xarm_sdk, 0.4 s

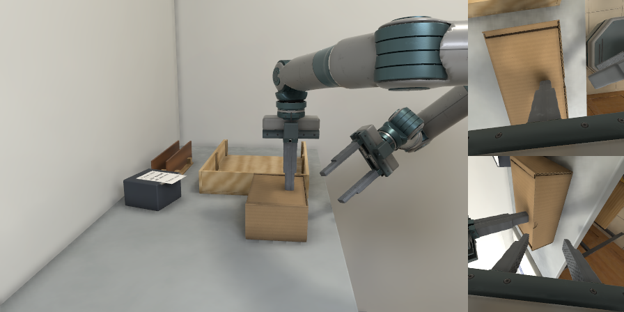R 567 -63 92, 71 50 -50, -57 0 -82, 70. L 677 -47 95, -1 0 -100, -100 -2 1, 0. Base. Camera 680 896 415, 13 -96 -26, -99 -14 -1
right.set_servo_cartesian([566.6, -63.4, 92.4, -121.3, 16.5, -64.5])
right.set_gripper_position(465)
left.set_servo_cartesian([676.6, -47.2, 95.2, 179.6, 0.2, -89.1])
left.set_gripper_position(0)
base.move(0.0, 0.0, 0.0)

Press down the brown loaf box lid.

right.set_servo_cartesian([566.7, -63.4, 92.5, -121.4, 16.5, -64.5])
left.set_servo_cartesian([678.1, -39.1, 125.7, 179.8, 0.2, -94.6])
left.set_gripper_position(24)
base.move(0.2, -0.1, 0.0)
